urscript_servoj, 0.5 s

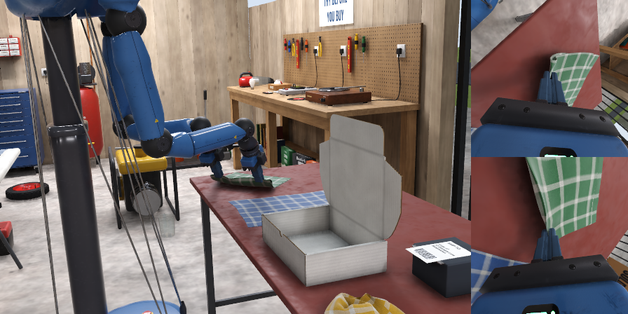R joints -17 4 92 13 -72 61, 517 -35 48, 32 32 -89, 63 63 45, 2. L joints -39 -6 104 -28 -94 -9, 397 88 50, 33 33 -89, 63 62 46, 2. Torso joints 725. Base. Camera -41 -1682 527, 27 94 -22, 96 -29 -5
servoj([-0.2922, 0.0678, 1.6113, 0.2254, -1.2629, 1.0596]) # right
rq_move(249) # right
servoj([-0.6891, -0.1132, 1.8100, -0.4824, -1.6388, -0.1494]) # left
rq_move(249) # left
set_torso([0.725])
set_base([0.000, 0.000, 0.0000])

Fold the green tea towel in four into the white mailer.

servoj([-0.2454, -0.0145, 1.6168, 0.2646, -1.1779, 0.9873]) # right
rq_move(199) # right
servoj([-0.7958, -0.1143, 1.7217, -0.4998, -1.6091, -0.0138]) # left
rq_move(192) # left
